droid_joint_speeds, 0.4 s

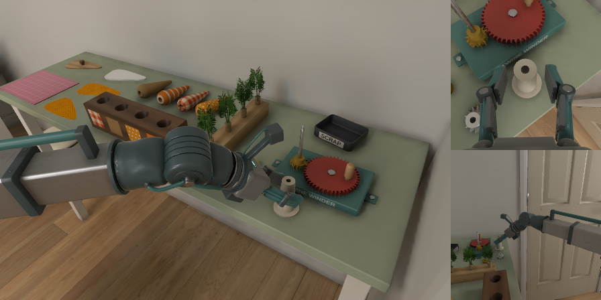R joints 53 93 106 106 18 -46 156, 595 -638 58, 62 -45 -64, -59 -81 0, 50. Torso joints 479. Base. Camera 208 -781 492, 63 45 -63, 53 -84 -7

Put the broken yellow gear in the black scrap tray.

[-0.06, 0.27, 0.003, 0.003, -0.10, -0.25, 0.15, 0.51, 0.000, 0.000, 0.000, 0.000]
